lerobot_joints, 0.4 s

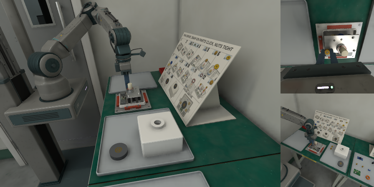R joints -53 59 -89 128 65 70 107, 433 -66 70, 0 0 -100, 6 -100 0, 16. Torso joints 449. Base. Camera 447 -750 376, 6 88 -47, 99 -11 -9
{"j1.pos": -53.2, "j2.pos": 58.7, "j3.pos": -88.8, "j4.pos": 127.9, "j5.pos": 65.1, "j6.pos": 70.4, "j7.pos": 106.6, "grip.pos": 15, "t1.pos": 448.6, "forward.pos": 0.0, "left.pos": 0.0, "turn_left.pos": 0.0}

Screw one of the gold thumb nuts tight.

{"j1.pos": -53.2, "j2.pos": 58.5, "j3.pos": -88.6, "j4.pos": 127.9, "j5.pos": 64.9, "j6.pos": 70.1, "j7.pos": 105.2, "grip.pos": 28, "t1.pos": 448.6, "forward.pos": 0.0, "left.pos": 0.0, "turn_left.pos": 0.0}
